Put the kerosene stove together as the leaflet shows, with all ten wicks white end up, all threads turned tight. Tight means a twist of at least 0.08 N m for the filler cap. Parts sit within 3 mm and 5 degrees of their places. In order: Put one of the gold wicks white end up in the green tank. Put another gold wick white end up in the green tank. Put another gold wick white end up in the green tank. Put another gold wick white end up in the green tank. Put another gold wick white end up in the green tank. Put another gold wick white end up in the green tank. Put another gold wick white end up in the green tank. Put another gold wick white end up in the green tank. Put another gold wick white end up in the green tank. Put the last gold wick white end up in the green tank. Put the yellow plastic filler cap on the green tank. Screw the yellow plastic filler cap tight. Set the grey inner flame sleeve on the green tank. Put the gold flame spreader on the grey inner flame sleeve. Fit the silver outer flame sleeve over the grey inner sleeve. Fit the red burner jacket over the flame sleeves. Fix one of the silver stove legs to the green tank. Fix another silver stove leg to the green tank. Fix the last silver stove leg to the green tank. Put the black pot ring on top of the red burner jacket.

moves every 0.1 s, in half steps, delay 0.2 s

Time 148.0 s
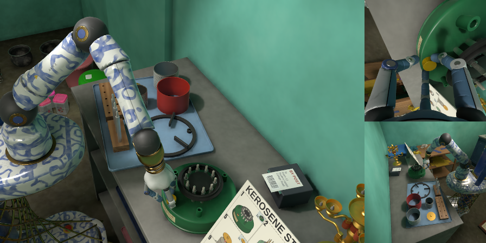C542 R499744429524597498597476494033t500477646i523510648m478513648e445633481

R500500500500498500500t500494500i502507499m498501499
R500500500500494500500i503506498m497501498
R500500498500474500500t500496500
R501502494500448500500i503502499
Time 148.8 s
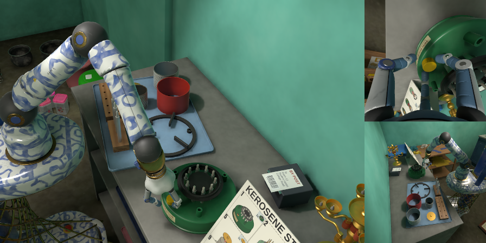C542 R499744428521597511585477547042t500471647i526517646m475514646e446634471

R505500493502438500500t500505500i497497501m503498501
R504498498502466500500t500505500
R500498500500502500500t500504500i496497500m504498500e503502508
R496500504498538500500t500502499i497498499
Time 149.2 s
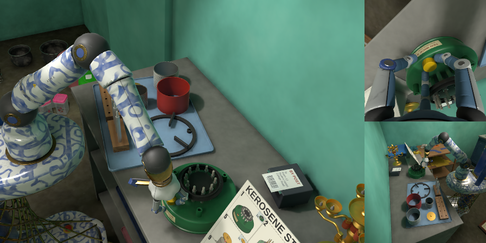C542 R500744426513597520554476580037t500475647i524514647m477513647e447636463

R495500509500570500500t500506498i493496497m507496497
R493498511500596500500t500509497i488494495m512493495
R493498511500602500500t500510496i486494494m514491493e487488559
R495500512498596500500t500506498i487496495m513492494e494498565
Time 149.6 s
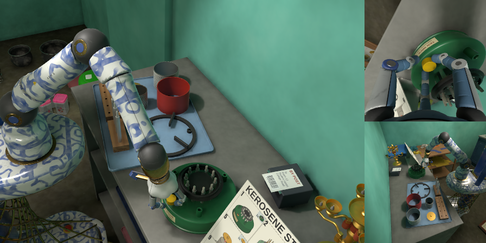C542 R499744427521597511585476546028t500481645i521509646m479512646e446633470

R497498510498574500500t500492503i501505502m501500500e497502553
R499498506500542500500i501509503e499504532
R500500502500518500500t500492503i501511503m502498500
R500500500500506500500m503498500
